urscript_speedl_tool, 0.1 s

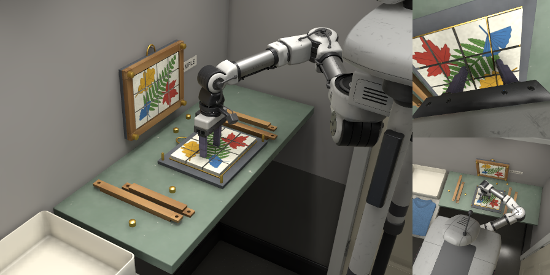R 25 786 1212, 0 100 -1, -53 -1 -85, 66. Base. Camera 827, 1 53 85, 100 -2 0

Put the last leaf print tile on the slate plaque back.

speedl(in_tool([0.002, -0.002, -0.027, 0.00, 0.00, 0.00]), a=5)
rq_move(102)
set_base([0.000, 0.000, 0.00])
